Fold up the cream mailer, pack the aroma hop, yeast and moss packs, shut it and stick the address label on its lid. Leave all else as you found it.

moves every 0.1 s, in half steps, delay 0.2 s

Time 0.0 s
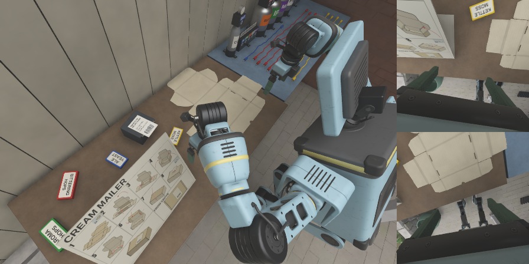C559 R587646394499600499573501568110e651617428 L516665327499600501574500567110e540624255

hold
R500496500 L500496500
R502486499e490506503 L500486500e504482499
R500474497e484504505 L502474499e509466498
R500464500501500502500e486492501 L500464500e509454498
R500456500e489482499 L500456500501500502500e510450500
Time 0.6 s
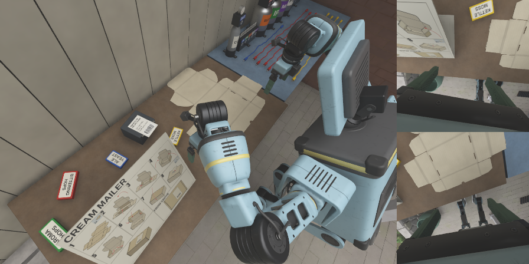C559 R588644393499600499573501568110e651618429 L516663327499600501574500567110e540623255

R502448499e489476493 L500446500e511446501
R502452499e491474492 L502450499e510450503
R500458500e495474494 L502458499e507454502
R498460501e498468494 L500462500e506456501
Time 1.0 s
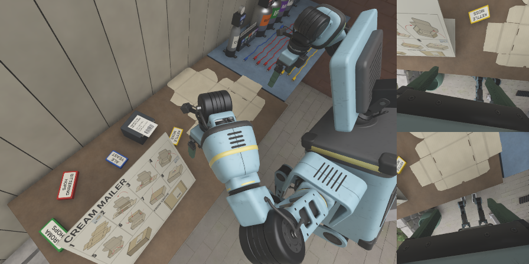C559 R588633393499600500573501568110e648614428 L516652327499600501574500567110e542612255

R499458498e501462494 L498460501e506454501
R500456497e502458493 L500458500e506452501
R502458499e505456493 L500456500e507450499
R500458500e505456493 L500456500e507452499
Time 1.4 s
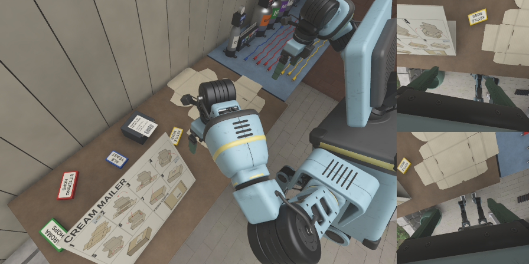C559 R588624393499600500573501568110e647607427 L516643327499600501574500568110e544602256

R500454500501500502500e504456492 L500454500e507450499
R500456500e504456492 L500456500e507450499
R500458500e504456492 L500458500e507450499
R500458500e505458491 L500458500e507448499
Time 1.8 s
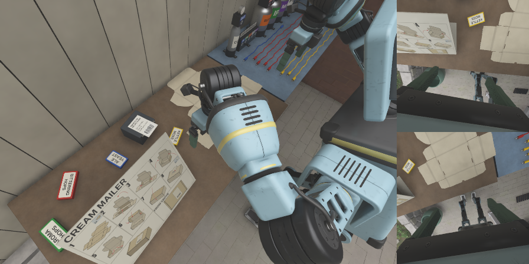C559 R588614393498600501573501568110e648597425 L516633327499600501574500568110e545590256

R500458500e505458491 L500458500e510448500
R500462500e505460491 L500462500e508450501
R498470501e505464491 L500470500e506454501
R497478502499500498500e506468495 L498478501e504456502
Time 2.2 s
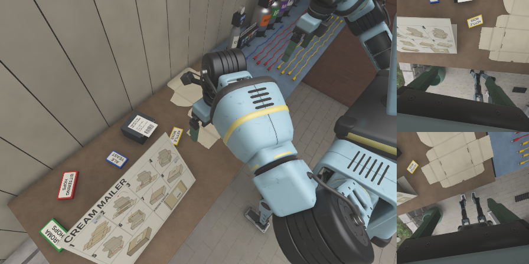C559 R588604393498600500573501568110e649588423 L516623327499600501574500567110e547579256

R498492504 L497492502e501472504
R498502504499500498500 L497502502499500498500
hold
hold
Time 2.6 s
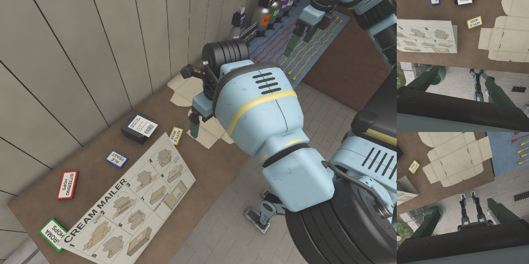C559 R588601393499600500573501568110e650581421 L516620327499600501574500568110e548570257

hold
hold
hold
L498500497500498500500
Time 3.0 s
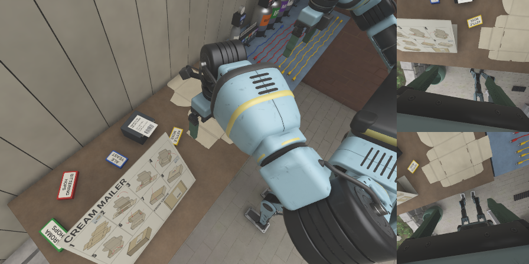C559 R588601394499600500573501568110e650582422 L515620327500600501574500568110e548570258

L495502491500496500500
L494506482503492500500
L491510476503490500500
L486514470504486499500e505512473
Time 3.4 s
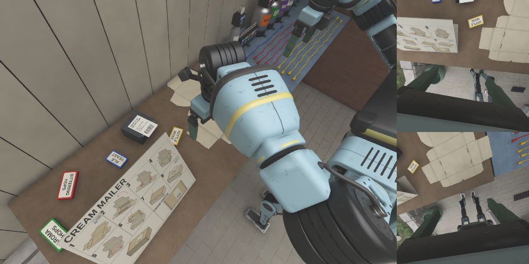C559 R587601394499600500573501568110e650582422 L515621326500600501572500569110e548571257

L486518466505484496500e505514468
L487522462505482496500e501524463
L488528459505480496500e502528460
L486538457506478495500e502536458
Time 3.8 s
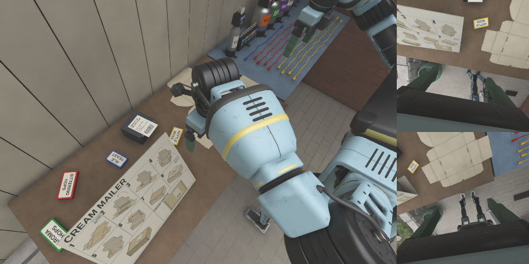C559 R588601394499600500573501568110e650582422 L512624319501600504564496577110e548574251

L491544459508478494500e504540456
L493552462508476491500e502546458
L497556467508476491500e501552459
L506564475508478488500e499558463
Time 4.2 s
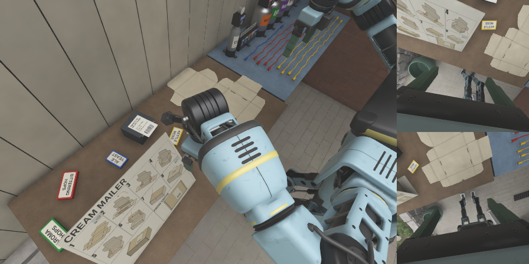C559 R587601394499600500573501568110e650582422 L510633310504599510550489586110e549582241

L512572486509480485500e497566467
L518576496509482485500e493572475
L521574507509484485500e492574481
R500500500 L526572517508486484500e490576490
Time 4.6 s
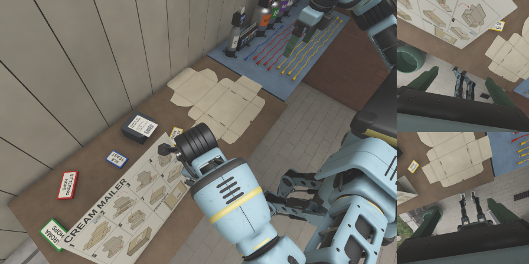C559 R588601394499600500573501568110e650582422 L511648306512598518534479592110e548595233

L532570528506490485500e487574500
L538568541506494485500e485576510
L542560553506498488500e481570518
L548558564504502486500e478570530
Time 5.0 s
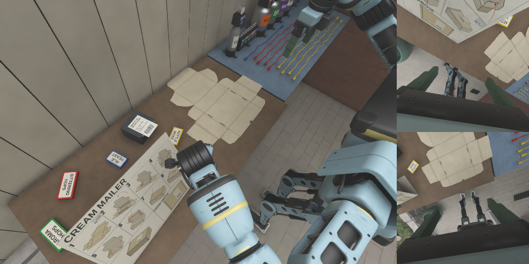C559 R587601394499600500573501568110e650582422 L517664311521594525522470593110e546612231

L554550572503504488500e475564540
L559542578503506490500e473556552
L565534582501510494500e472546558
L566526580500512497500e472538565
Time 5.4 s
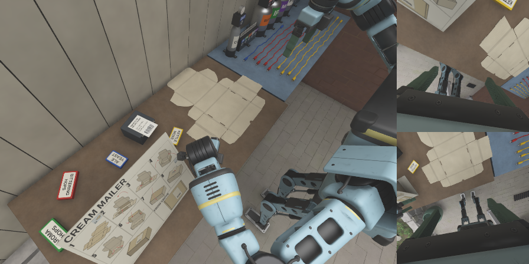C559 R587601394499600500573501568110e650582422 L528676325531591528520465592110e541627237

L568520579499514498500e473530570
L568514576498516501500e473520575
L569508571498518504500e476510575
L566506565498518507500e477500574
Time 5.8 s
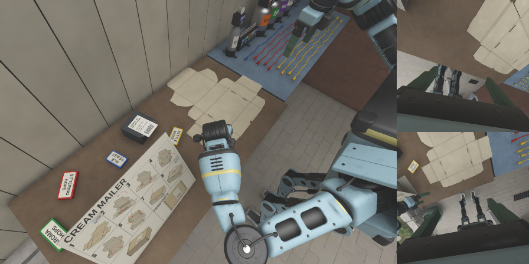C559 R587601394499600500573501568110e650582422 L543681343535591524529465589110e535636251

L562502556497516510500e480490575
L558502548497516512500e483486572
L551500542496516514500e487480571
L546500532496516514500e491474566
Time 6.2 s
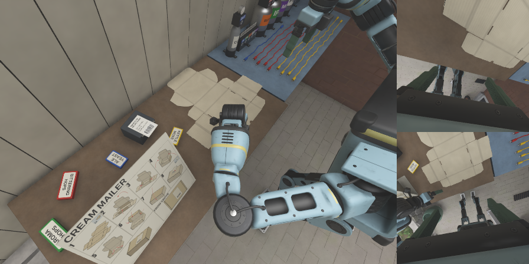C559 R587601394499600500573501568110e650582422 L558683356532593517542470585110e530636268

L541502526497514515500e494470561
L535502521497512515500e496470557
L526500517497510515500e497468551
L521500514497510515500e499470544
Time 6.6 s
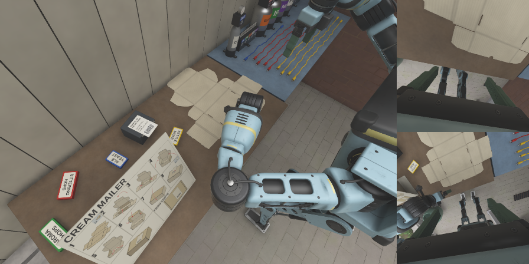C559 R587601394499600500573501568110e650582422 L567683363523597511555478581110e528631283

L517500509498508514500e503470539
L513500507498508514500e503472533
L509502505497506512500e502476529
L505500503497504510500e503480523
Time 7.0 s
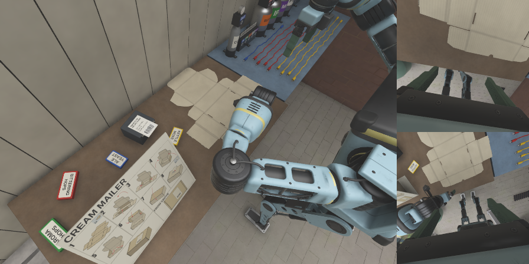C559 R587601394499600500573501568110e650581422 L572683366512599508562486577110e528624293

L504500502499504506500
L501500502500502503500
L500500500500500503500e501492504
L500500500e501490504
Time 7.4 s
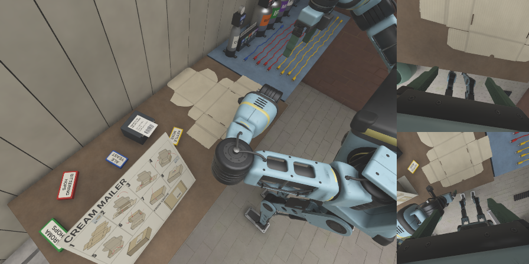C559 R587601394499600500573501568110e650582422 L573683367506600506565491575110e528620298

hold
hold
hold
B502500501
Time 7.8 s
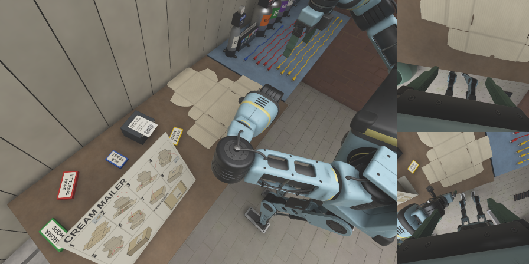C559 R587601394499600500573501568110e650582422 L573683367505600506565492575110e528619299

B512501504
B527503509
B540504514
B543505515
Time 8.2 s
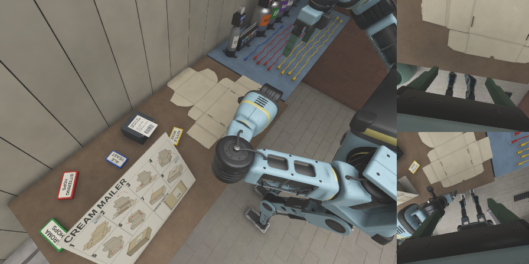C559 R586600394499600500573501569110e648582423 L571683367504600507565492576110e527619300

B535504512
B519502507
L510494493
hold
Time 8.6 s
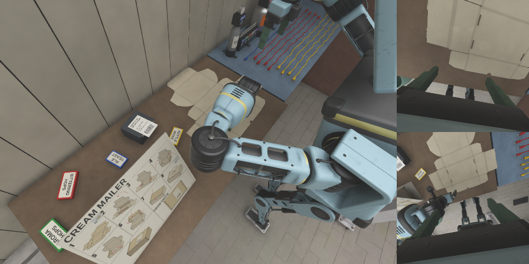C559 R567602404500600499570501571110e631582433 L554684376505600506562492578110e515619305

hold
hold
hold
hold
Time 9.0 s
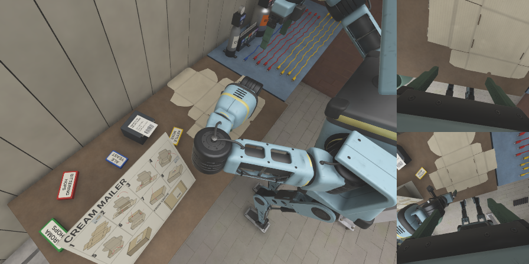C559 R569601402499600500570501572110e630582434 L556683375505600507562492578110e514619305

hold
R520546515498498501476e533502536 L498542494500500500476
R535594532498496501500e565504564 L493586490
R543614543497496500500e568516567 L493604490
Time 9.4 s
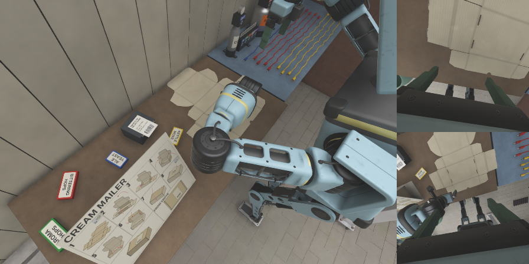C559 R569602403499600500570501572110e630582434 L556684375505600507562492578110e514619305

R545608539497496502500e558536564 L493592490501502502500
R544608535497496502500e551552562 L496558491
R542606534497496502500 L498518497
R543608536497496500500
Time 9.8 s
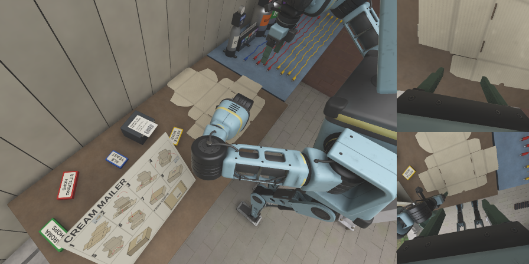C559 R578626411497600498567503574086e644586448 L554705372505600506562492578086e515628305

R543604536498496501500 L500496503500500500500
R543610536497496502500
R543608536497496502500
R543606536498496501500
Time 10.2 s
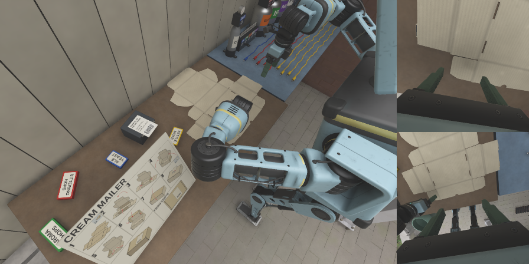C559 R587650419497600496565505576086e654600459 L554705372505600506562492578086e515630304

R543608536498496501500
R539610534498496501500
R534612530
R525614524498498501500
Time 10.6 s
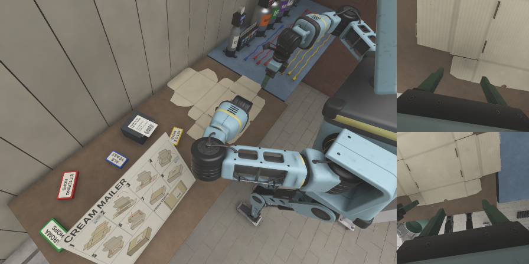C559 R597674427495600495563507577086e666614465 L554706372505600506562492578086e515630304

R517612517e516550498
R510592510e507536495
R505564507
R502536503
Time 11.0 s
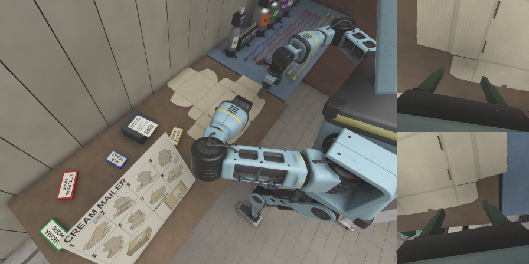C559 R602699432495600494562508578086e673627466 L554705372505600506562492578086e515630304

hold
R500500500
hold
hold
R497532510 L501528504
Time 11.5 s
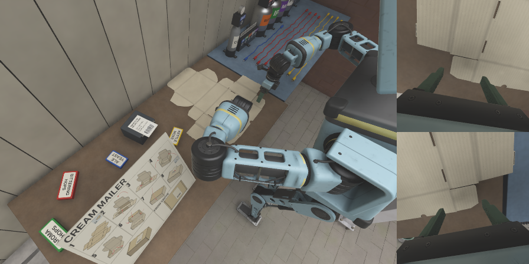C559 R602705433495600494562508578086e673631465 L554706372505600506562492578086e515630305

R494560516 L503556508
R494560509 L505558507
R494538499 L502540506
R491520487 L508520511
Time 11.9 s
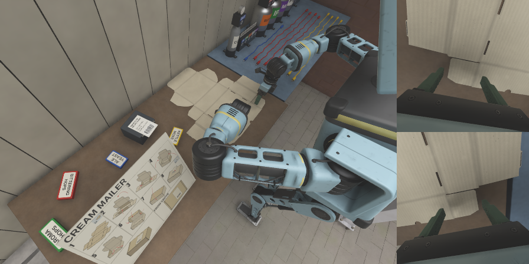C559 R601714435495600494562508578086e673635465 L555713374505600506562492578086e516633306

R486506480 L516506518
R486502480498500501500 L513498515500500500500
R492498489498500501500 L507494510500500500500
R492490489502498499500e484490499 L506486508497500502500
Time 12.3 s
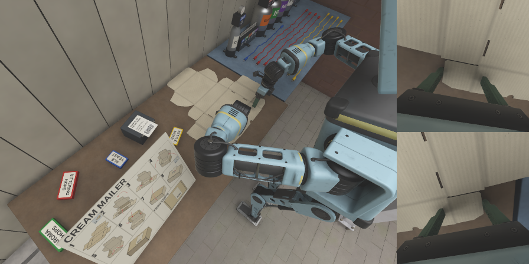C559 R600717433496600496562505578088e670637463 L556717376504600505562494578088e517637310

R491480487505498497500e477484499 L509478509495502503500
R490470485503500498500e479482498 L511470512497502502500
R487466482500500500500 L514464517498500501500
R481456474 L520456525503500498500e502476523
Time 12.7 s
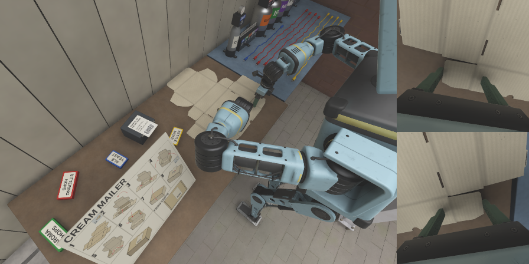C559 R599715433500600501562499578088e666635463 L556714376500600500562500578088e517635313

R477454467493498505482 L525454531507502495482
R473456465487498509500 L527456535513502491500
R472464464480500514466 L528464536520502486468
R468484459476500517500 L528484536522500482500
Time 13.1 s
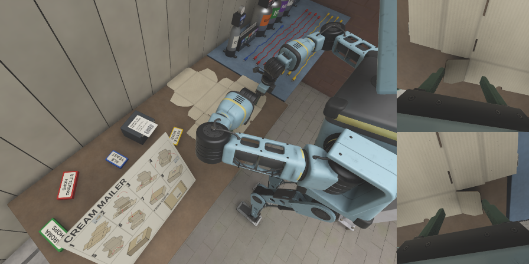C559 R597704430500600501563499578079e663631463 L559704379499600499562501578076e518630317

R469500460474500519478 L530498538524500478479
R472516464473500521500 L527512535525500480500
R474528467475500520492e519532499 L525526531523500481492
R480544475479500515500e515534497 L520540525520500483500
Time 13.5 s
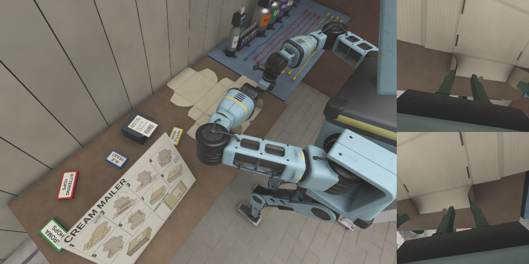C559 R591699422489598486562518577035e664631463 L565699387511598514561482577035e517630316

R483546480482500513500 L515546521517500486500
R491548487488500511500 L509550513513500491500
R495540493 L503542505
R500480507507500495500 L493480497493500505500e498476511
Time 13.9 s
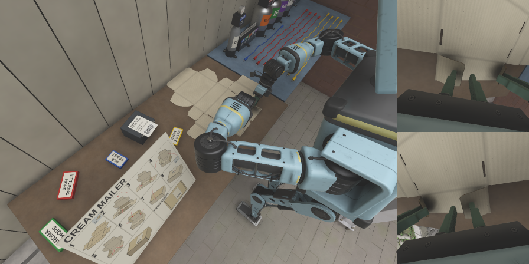C559 R586708417478594473559535573030e667639463 L569707392522594527558465573029e518638313

R499416526515500487500 L477414495484500512500e491430521
R494408561518500484500 L441406493482500516500
R491440595518500484540 L409438486480500514540
R489470619515500487540 L384470482484500512540
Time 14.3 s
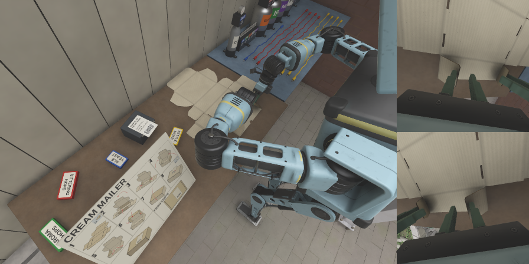C559 R586700420482596478560528575030e665636463 L566699392517596522560472575030e518634314

R492494626515498490540e500478503 L374494475487500509540
R512518627511498492540e511492505 L379518458489500508540
R530536618510500493540e523506505 L391536443490500507540
R540558604508502494533e525520504 L409558437492502506528
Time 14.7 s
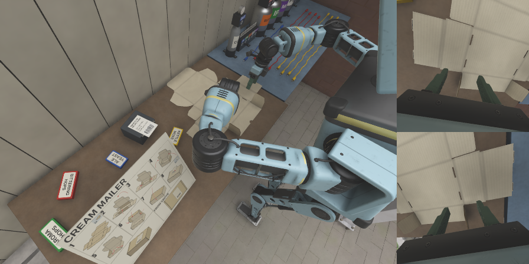C559 R585695446491599489561514578070e664628464 L540694387509599511561486578075e515626309

R535570583505500497500e517526500 L426570445496502505500
R520572545 L461570469498500504500
R504558512503500500500 L490558493
R498548497 L502548503
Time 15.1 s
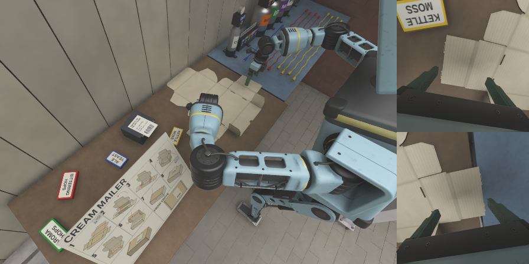C559 R592708467495600493562508578110e669632464 L522707375505600506562492578110e514630298

R497536495 L505536507
R491520487 L511520512e503504518
R484506482 L516506518
R486502480 L512498516
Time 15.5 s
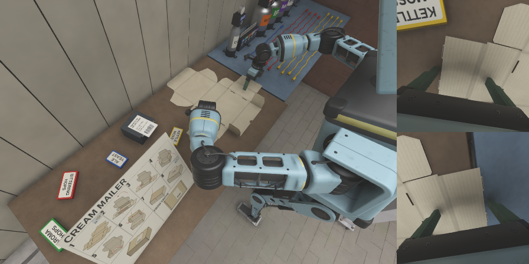C559 R592716467495600495562507578110e667637463 L522716376504600506562493578110e515635300

R490498485498500501500 L506492508500500500500
R490490485502500499500 L507486510497500502500
R491482487505498497500 L508480511493500505500
R488472484503498498500 L512470516495502503500
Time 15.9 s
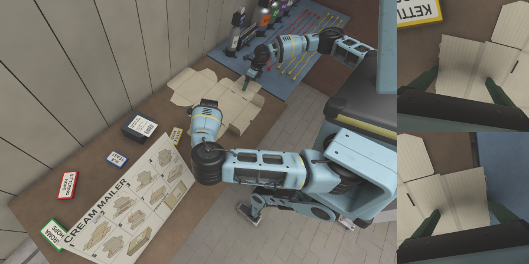C559 R591717465497600497563504578110e666637463 L523716377503600503562496578110e515634303

R483462480500500500500 L516462518
R477454472e488476501 L521454527
R472450464493498505486e488476501 L527450535508500494486
R468452459487498509500e494484502 L531452540513500491500
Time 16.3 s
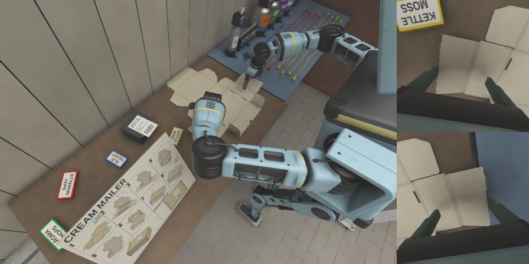C559 R590710464501600502563498578110e663634463 L524709378499600498562502578110e515631306

R465462458482498513470e504494502 L535462542518502487475
R462480453477498516500e503504500 L536478543520502483500
R462494453477498519482 L536494543522502482483
R464512457478498518500 L532508541522500482500
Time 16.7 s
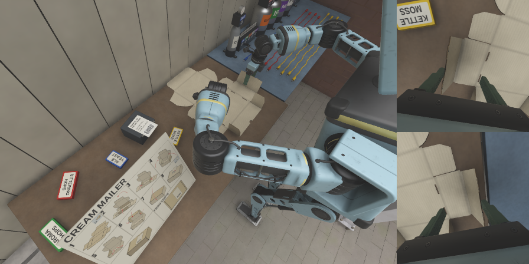C559 R585698457496600495563506578081e662629463 L529698385503600506562494578080e515627308

R467526460480500514494 L530522538518500484494
R472546468487500509500 L525542531512500489500e507526513
R481558477492500506500 L520556525505500494500e508528521
R484552482500498500500 L517554520500500500500e510524527
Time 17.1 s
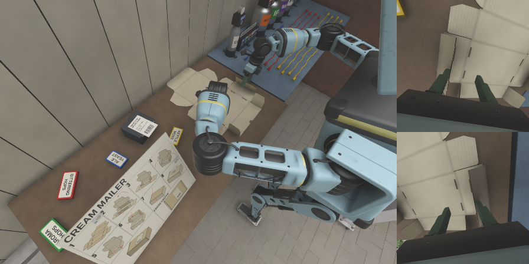C559 R578700448486598483561522576060e661632462 L536699393514597518561477576060e516630309

R491548487507500495500 L510550510493500505500
R495536493508500494500 L503538505492500506500
R498520497508500494500 L502520503492500506500
R490472497511500492500 L503470510490500510500
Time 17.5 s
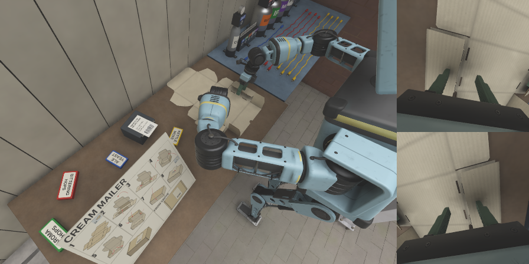C559 R575712445487598484561520577060e657638460 L539711397513598516561479576060e518635315

R482426498513500491526e468450496 L498424521488500511526
R467410512511500492500e459442490 L480408531489500508500
R459426532509500491500 L459424532490500507500
R451458559 L432460532
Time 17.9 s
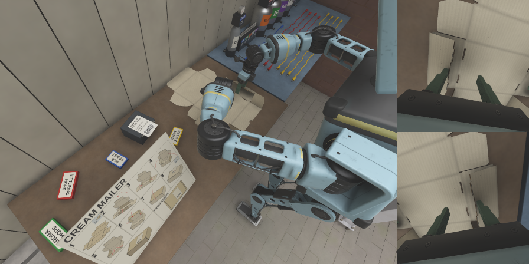C559 R572702445493599493562510578071e651633459 L538702400506599508562490578074e519632321

R448488582500500500500 L412490531500500500500
R458522582 L412522521
R471542573500500503500 L424542510502500499500
R486550552 L448550500e506522508
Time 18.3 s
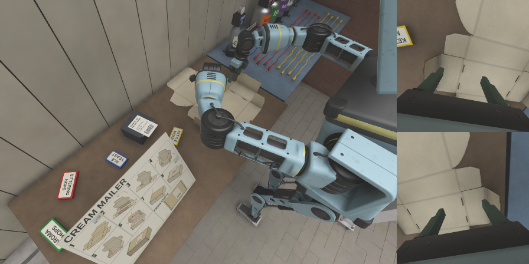C559 R562695459496600494562507578086e641629454 L522695407504600505562494578086e521627327

R499548530 L474548494e504518502
R504532512 L489530495
R502512506 L496510498
L500504500
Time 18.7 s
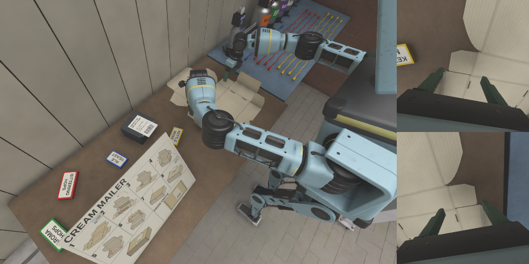C559 R559705468495600494562508578086e634635447 L513705407505600505562493578086e523632330

hold
hold
hold
R498530501 L495530503
R496556501 L492560506
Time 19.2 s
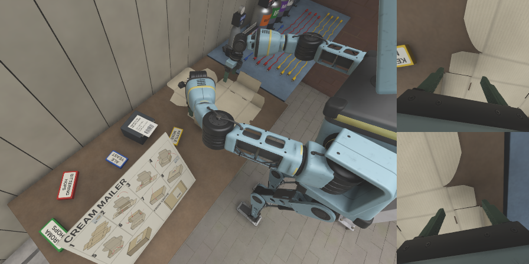C559 R559706468495600494562508578086e634636447 L512706407504600506562493578086e523633330

R495558496 L496562505
R494536495 L500538507
R491518487 L508518511
R486506480 L516506518
